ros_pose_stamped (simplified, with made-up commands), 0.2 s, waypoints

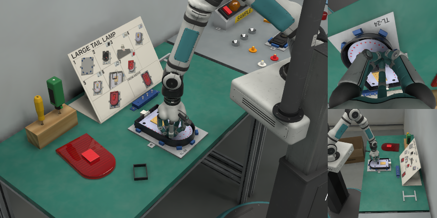R 322 332 47, -1 0 -100, 80 60 -1, 5, tips 0 -10 146, 10 -3 146, 6 9 145, -7 8 145, -10 -3 146. Base. Camera -697 1049 1140, 65 -44 -62, -55 -84 2
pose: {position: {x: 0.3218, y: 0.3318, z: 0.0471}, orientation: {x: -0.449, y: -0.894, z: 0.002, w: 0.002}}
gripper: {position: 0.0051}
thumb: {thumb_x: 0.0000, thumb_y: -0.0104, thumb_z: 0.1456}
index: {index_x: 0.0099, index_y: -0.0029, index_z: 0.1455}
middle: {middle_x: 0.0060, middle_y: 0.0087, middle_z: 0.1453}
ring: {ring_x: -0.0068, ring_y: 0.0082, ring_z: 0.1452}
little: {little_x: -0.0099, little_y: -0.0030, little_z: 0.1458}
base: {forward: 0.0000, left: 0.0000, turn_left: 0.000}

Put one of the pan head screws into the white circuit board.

pose: {position: {x: 0.3219, y: 0.3318, z: 0.0462}, orientation: {x: -0.449, y: -0.894, z: -0.003, w: 0.001}}
gripper: {position: 0.0063}
thumb: {thumb_x: 0.0000, thumb_y: -0.0114, thumb_z: 0.1456}
index: {index_x: 0.0110, index_y: -0.0029, index_z: 0.1455}
middle: {middle_x: 0.0060, middle_y: 0.0098, middle_z: 0.1454}
ring: {ring_x: -0.0063, ring_y: 0.0082, ring_z: 0.1447}
little: {little_x: -0.0110, little_y: -0.0030, little_z: 0.1458}
base: {forward: 0.0006, left: 0.0001, turn_left: 0.000}
